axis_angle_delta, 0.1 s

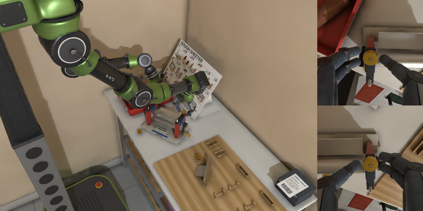R 606 -153 150, 1 -1 -100, 49 -87 1, 32, tips 0 -26 145, 12 24 146, -12 24 146. L 531 7 150, -2 1 -100, 36 -93 -2, 33, tips 0 26 145, 12 -24 146, -12 -24 146. Base. Camera -94 -996 1223, 39 61 -69, 84 -55 0

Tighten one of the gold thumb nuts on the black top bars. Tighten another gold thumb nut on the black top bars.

right position: -0.2 0.1 0.1; rotation: 0.02 0.02 1.00 28.9; gripper: 2.6; thumb: 0.0 0.4 0.0; index: 0.0 -0.4 0.0; middle: 0.0 -0.4 0.0
left position: 0.1 -0.2 0.1; rotation: -0.02 -0.04 1.00 28.5; gripper: 2.6; thumb: 0.0 -0.4 0.0; index: 0.0 0.4 -0.1; middle: 0.0 0.4 0.0
base: 0.0 0.0 0.0
